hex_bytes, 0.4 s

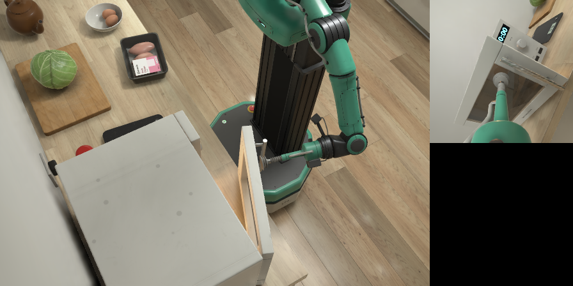R 136 1194 676, -97 10 -21, -3 85 52, 40. Camera 1404, 0 85 53, 100 0 0

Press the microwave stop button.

86B7136C47F75E57DE000
